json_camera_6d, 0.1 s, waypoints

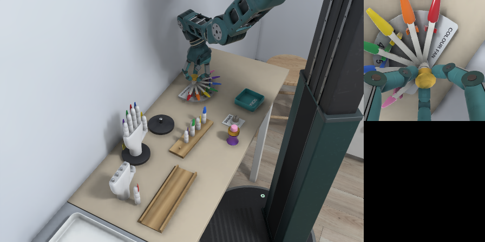R 53 -182 1538, -11 66 74, -81 -49 31, 24, tips 0 -19 152, 18 11 152, -18 10 153. Base. Camera 997, 0 -72 -69
{"arm": {"position": [0.053, -0.182, 1.538], "rotation": [-0.571, 0.569, -0.592, -0.813, -0.491, 0.312], "gripper": 0.024, "thumb": [0.000, -0.019, 0.152], "index": [0.018, 0.011, 0.152], "middle": [-0.018, 0.010, 0.153]}, "base": [0.000, 0.000, 0.000]}

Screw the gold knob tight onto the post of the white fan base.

{"arm": {"position": [0.052, -0.183, 1.538], "rotation": [-0.772, 0.439, -0.460, -0.630, -0.629, 0.455], "gripper": 0.010, "thumb": [0.000, -0.011, 0.149], "index": [0.006, 0.004, 0.147], "middle": [-0.005, 0.004, 0.147]}, "base": [0.000, 0.000, 0.001]}
